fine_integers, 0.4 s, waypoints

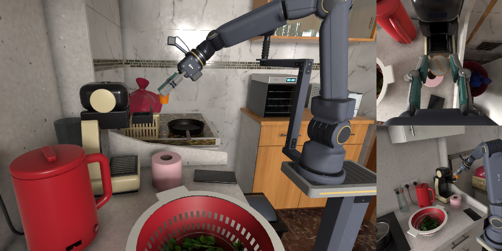R 580 -150 320, 73 10 -68, 13 -99 0, 38. Camera 562 497 412, -9 -95 -31, -100 9 2
57964,-14997,32008,-28211,-1877,-12405,3757

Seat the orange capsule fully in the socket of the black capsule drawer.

64049,-14053,30576,-28191,-1886,-12507,2815
